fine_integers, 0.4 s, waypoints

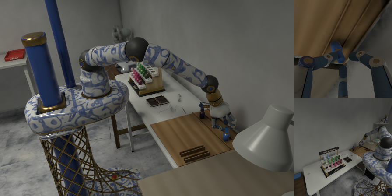R 577 -382 88, 37 -1 -93, 93 0 37, 28, tips 0 -22 146, 19 11 146, -19 11 146. Base. Camera -36 -1220 778, 25 85 -46, 94 -32 -9
57733,-38197,8778,20107,20078,3835,2797,0,-2161,14598,1916,1103,14631,-1927,1110,14644,0,0,0

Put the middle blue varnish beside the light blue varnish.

57700,-38241,7176,20101,20066,3819,1737,0,-1761,14598,1416,849,14626,-1426,857,14639,-1,-5,0
